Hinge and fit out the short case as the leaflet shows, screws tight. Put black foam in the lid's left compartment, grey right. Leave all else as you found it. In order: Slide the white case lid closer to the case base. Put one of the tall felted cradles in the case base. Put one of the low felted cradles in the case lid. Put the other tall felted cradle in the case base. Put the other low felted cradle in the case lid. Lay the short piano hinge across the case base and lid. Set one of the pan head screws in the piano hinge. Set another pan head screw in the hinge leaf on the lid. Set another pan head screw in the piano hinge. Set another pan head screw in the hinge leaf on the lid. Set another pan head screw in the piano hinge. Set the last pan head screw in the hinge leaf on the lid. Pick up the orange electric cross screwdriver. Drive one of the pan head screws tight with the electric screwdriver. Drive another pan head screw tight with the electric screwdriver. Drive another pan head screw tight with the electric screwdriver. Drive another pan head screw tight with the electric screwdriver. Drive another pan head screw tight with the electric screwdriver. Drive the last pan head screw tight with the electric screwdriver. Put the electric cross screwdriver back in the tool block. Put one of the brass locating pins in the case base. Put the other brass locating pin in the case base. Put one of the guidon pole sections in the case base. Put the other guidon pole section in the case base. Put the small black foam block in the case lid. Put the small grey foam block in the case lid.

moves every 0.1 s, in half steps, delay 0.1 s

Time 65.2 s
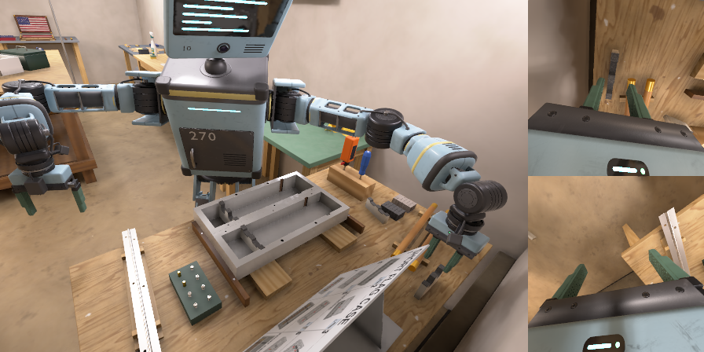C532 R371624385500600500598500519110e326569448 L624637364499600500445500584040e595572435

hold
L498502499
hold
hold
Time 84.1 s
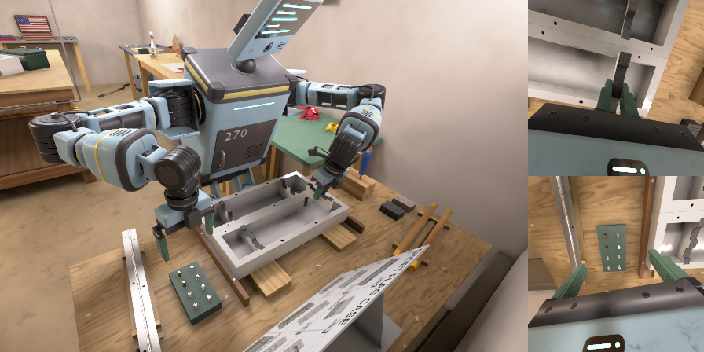C532 R463624361500600500569500572110e390569386 L555634428486597520581500559014e600564483

hold
L502510501
L502520501
L500522500
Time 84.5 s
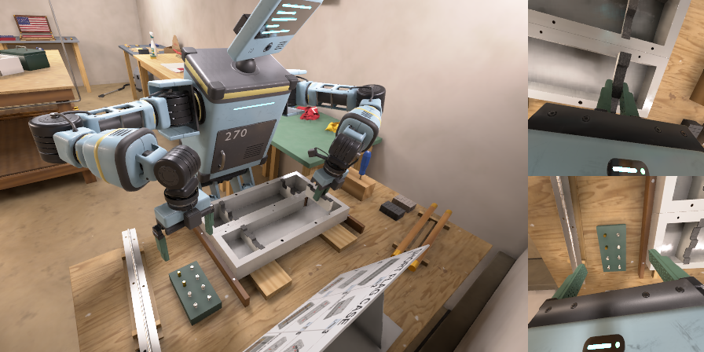C532 R463624361500600500569500572110e390569386 L555636428486597520581500559014e600565483

L500520500e499504497
L500516500
L500510500
hold
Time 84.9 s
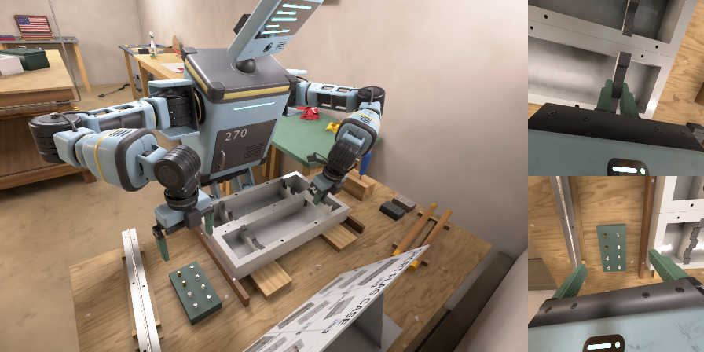C532 R463624361500600500569500572110e390569386 L555639428486597520581500559014e600566483

hold
hold
L500518500
L500534500
L500542500
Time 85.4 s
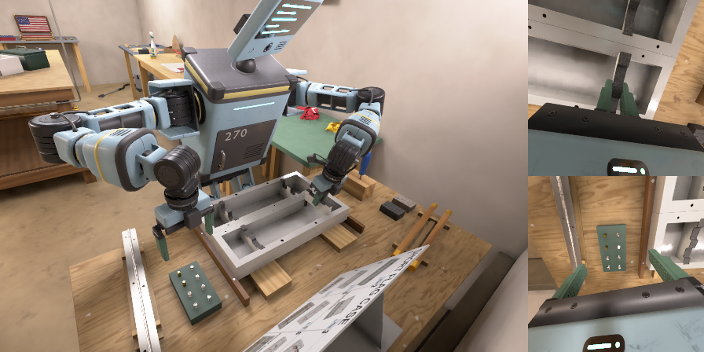C532 R463624361500600500569500572110e390569386 L555642428486597520581500559014e600568482

L500538500
L500528500
L501516498
hold
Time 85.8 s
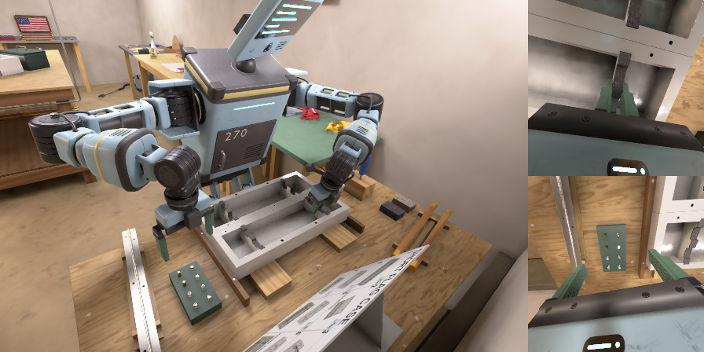C532 R463624361500600500569500572110e390569386 L555649428486597520581500559014e599572481

hold
L500502500
hold
L500500500
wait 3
L500500500500500500514
hold
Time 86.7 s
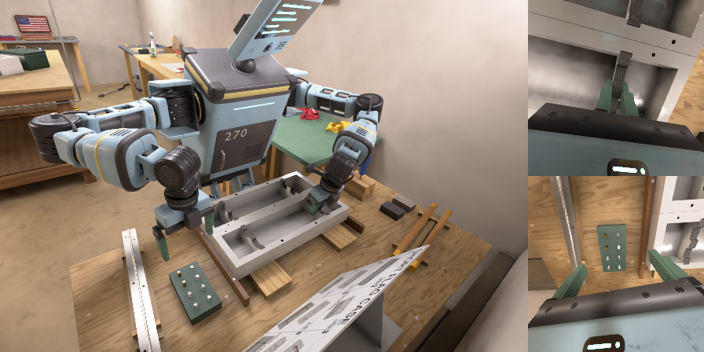C532 R463624361500600500569500572110e390569386 L555649428486597520581500559014e599572481

hold
hold
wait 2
R476510488500506500471 L500476500
R451520476500512500460 L500450500
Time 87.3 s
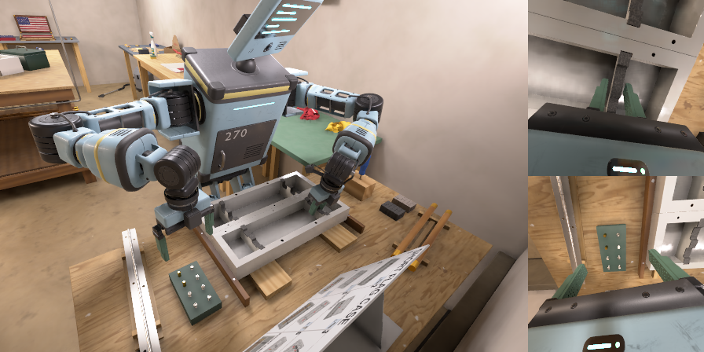C532 R463624361500600500569500572110e389569387 L555649428486597520581500559028e599571482

R431526467500518500460 L505436504498500499500
R419530464500520500460 L513434511
R415534462500520500460 L533436527497500497500e524458543
R418538461500522500464 L556440543493500496500e534458565
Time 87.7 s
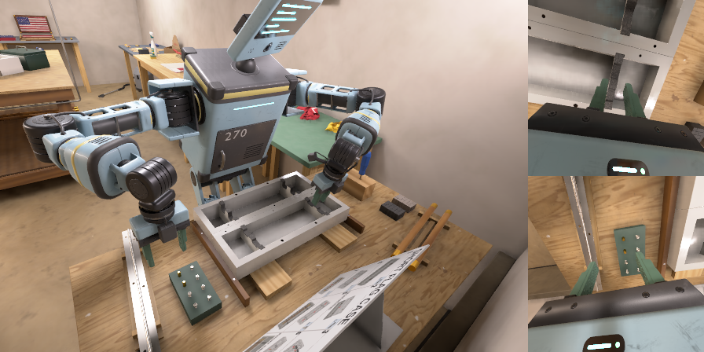C532 R447631354500600500579500562053e379573394 L558635429486597518581500559028e603563487

R431544467500520500500 L570446552493500496500e538466579
R447548475500516500500 L575450555495500496500e534476582
R471548486500510500500 L575454555496498494500e531480588
R492538493498506499500 L575452555494500494500e523480585
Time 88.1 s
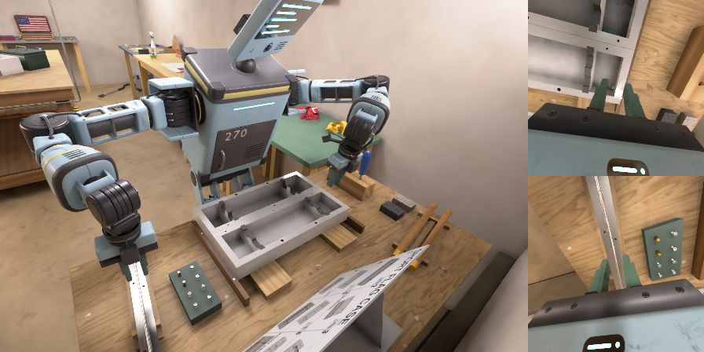C532 R433641347500600501586499551024e375575397 L573623441490599513581500559028e611557506

R498524499 L575454555493500496500e520486588
R500510500 L574454557495500496500e516490589
L574452557496500494500
L575452555494500494500
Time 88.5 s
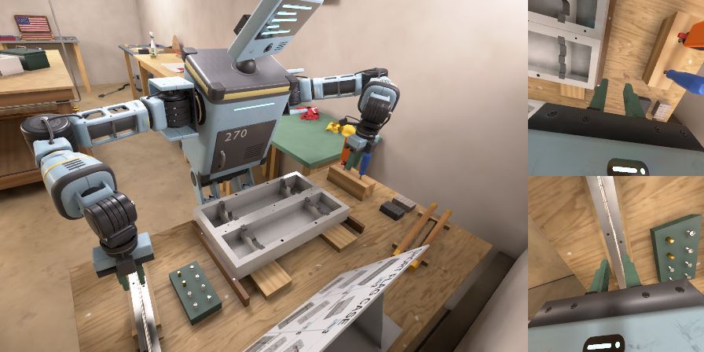C532 R432645347500600500587500549024e375575397 L590613453493599508581501559028e614555525

L575456555493500496500
L575454554493500496500
L571456552496498494500
L563460547496498494500e493500554
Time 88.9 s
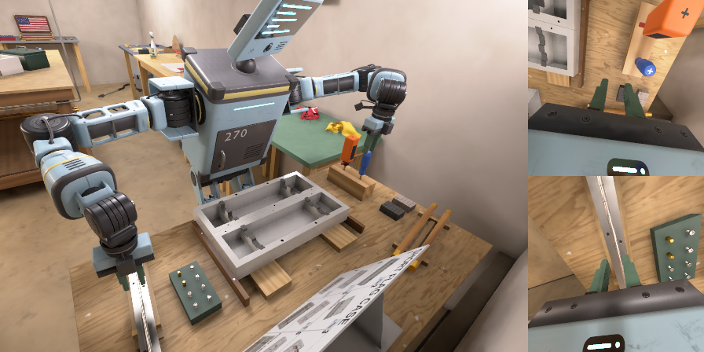C532 R432645347500600500587500549024e375575397 L607602465497600502580501560028e615556542

R500500500 L549468537495500496500e493498542
L536478526
L520490515501500498500
hold
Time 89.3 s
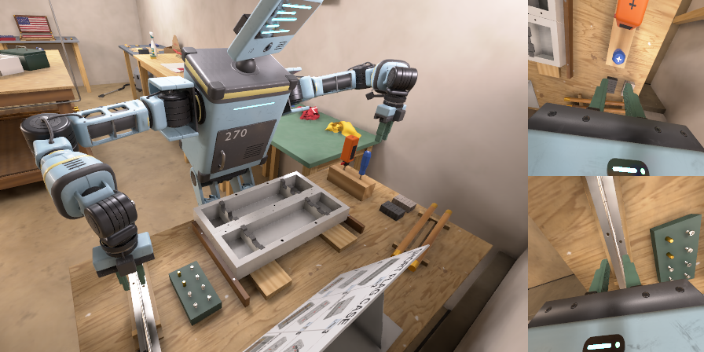C532 R432645347500600500587500549024e375575397 L616596472499600500580501560028e614556548

hold
hold
R501520503499500502495
R503542505499498502493
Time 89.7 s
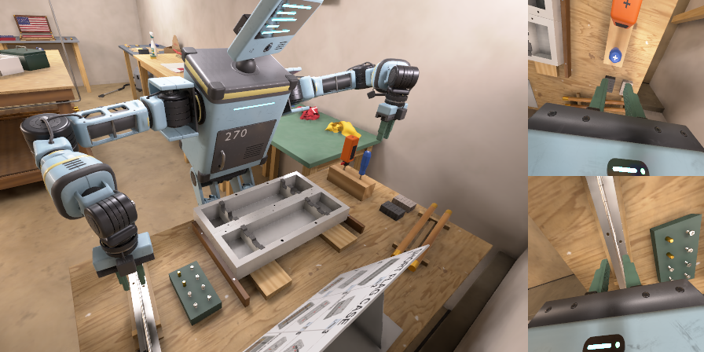C532 R433645347500600500587500549024e375575397 L617596472500600500580500560028e614556548

R503548505
R501538503
R502524501
R500512500
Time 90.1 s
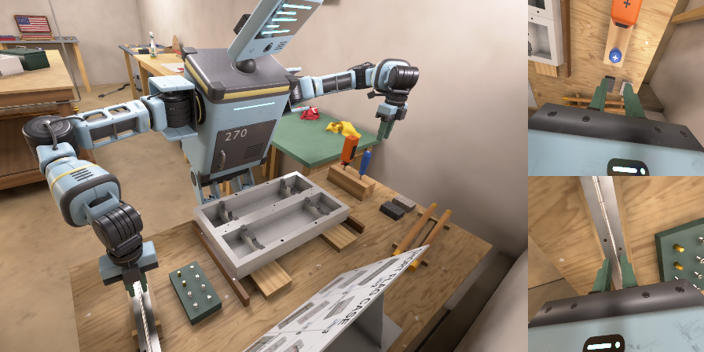C532 R433655348499600500587501550017e377577396 L617596472500600500580500560028e614556548

R500504500
R500502500
hold
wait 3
R500500500500500500483
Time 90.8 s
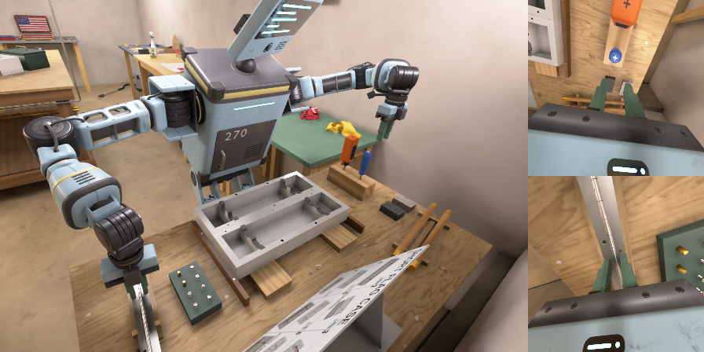C532 R433655348500600500587501550017e377577396 L617596472500600500580500560028e614556548

hold
hold
hold
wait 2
R501472503500506500500
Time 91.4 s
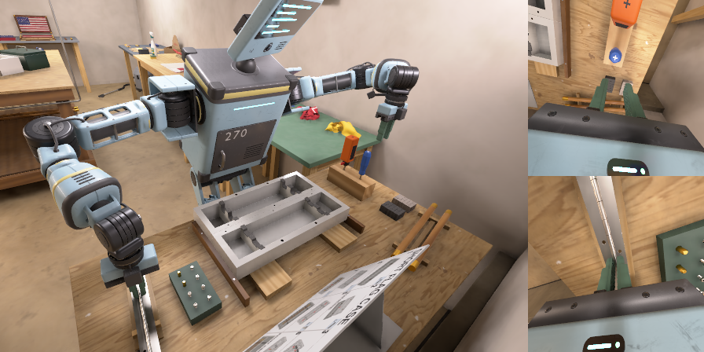C532 R433655348500600500587501550006e377577396 L617596472500600500580500560028e614556548

R506444506500512500500
R527430521501522498500
R546436540503530499500
R561448553502534501500
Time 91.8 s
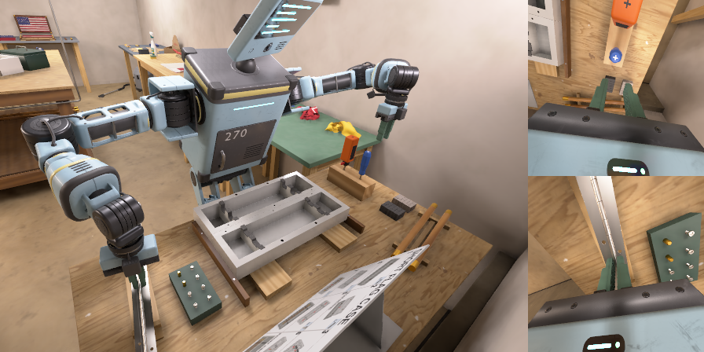C532 R437644351500600500592500538006e376575397 L617596472500600500580500560028e614556548

R570462562500536500500e523486480
R575474566500538500500
R577480567500538500500
R579486569503536499500
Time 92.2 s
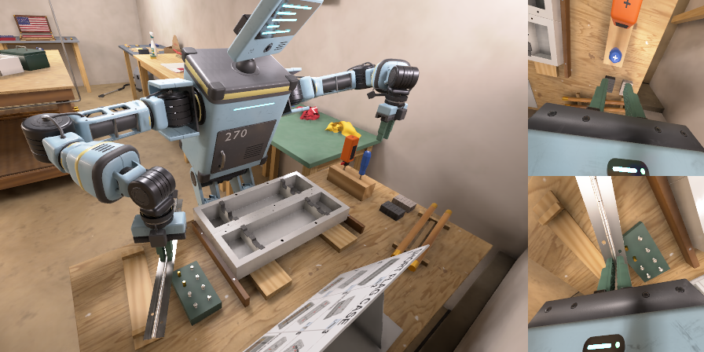C532 R452637365500600499599501511006e382573391 L617596472500600500580500560028e614556548

R579488569503536499500
R577488567503538499500
R577488567503538499500
R579488569501536498500e578488466
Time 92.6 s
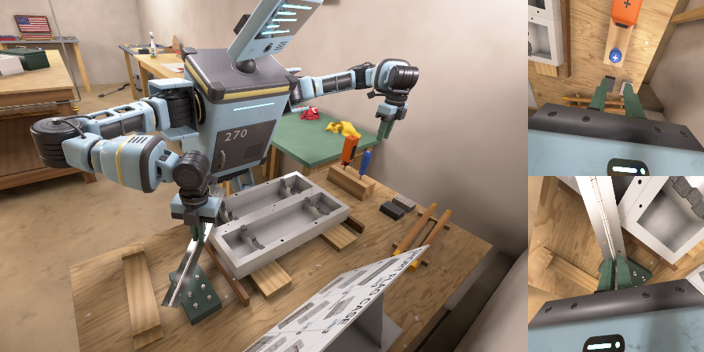C532 R470634379500600500598500482006e395572384 L617596472500600500580500560028e614556548

R579488569500536500500e582484467
R577488567500538500500e587486471
R577488567503538499500e591490477
R579488569503538499500e598490481
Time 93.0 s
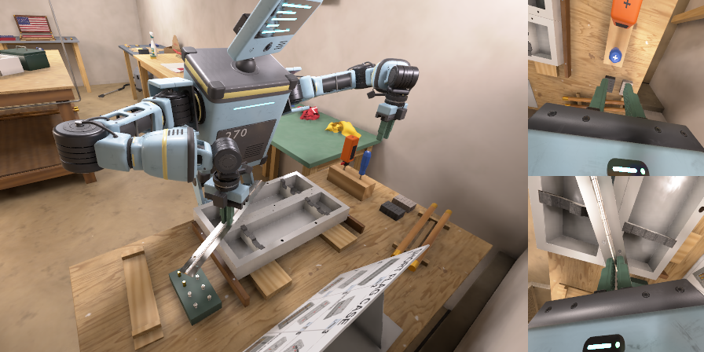C532 R487632394499600500589500455006e415569377 L617596472500600500580500560028e614556548

R579488567501536498500e602490489
R577488567501536498500e604490498
R575490566503536499500e602490503
R565506559502534501500
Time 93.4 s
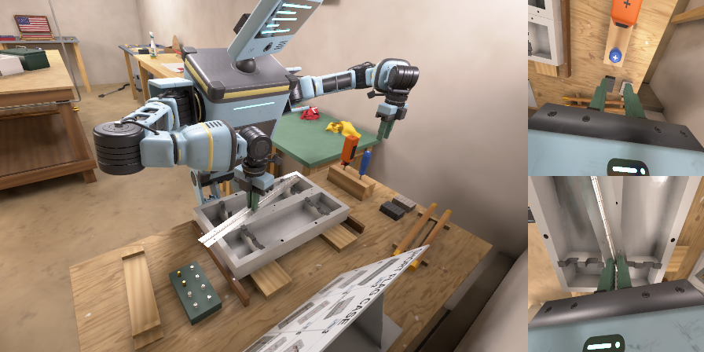C532 R504629409500600500573500432006e438566376 L617596472500600500580500560028e614556548

R552518546500528500500
R531528527501518498500
R510534509501508498500
R500524500
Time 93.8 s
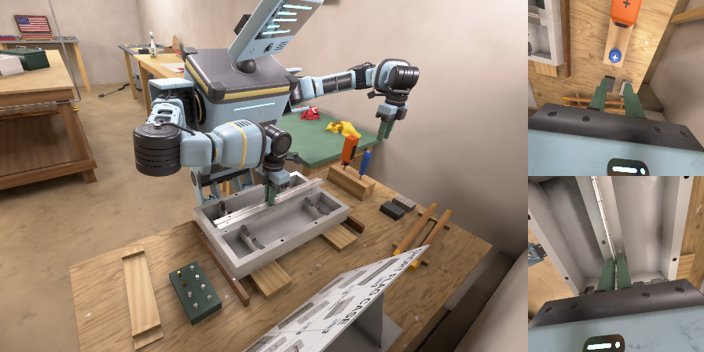C532 R514634417500600500560500420006e449570377 L617596472500600500580500560028e614556548

R500510500
hold
hold
hold
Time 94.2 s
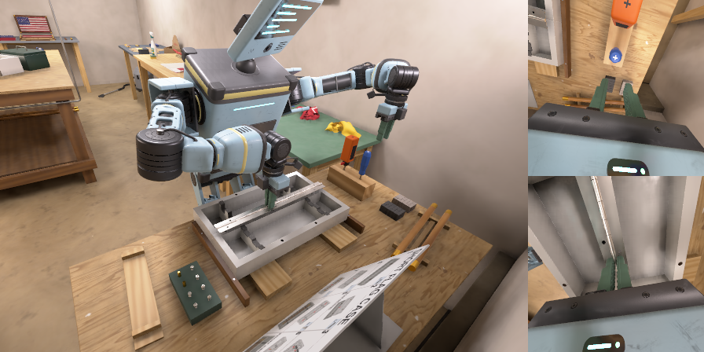C532 R514637417500600500560500420006e449571377 L617596472500600500580500560028e614556548

R498498499
hold
hold
R495510503
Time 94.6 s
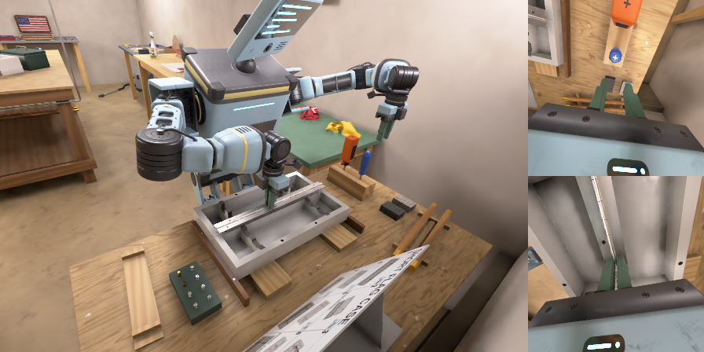C532 R514637417500600500560500420006e449570377 L617596472500600500580500560028e614556548

R489522503
R491520501
R498512499
R500506500
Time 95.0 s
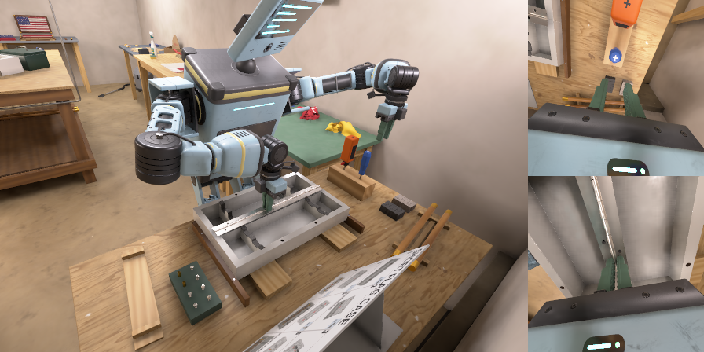C532 R512641417500600500560500420006e448573377 L617596472500600500580500560028e614556548

hold
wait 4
R502500501
hold
hold
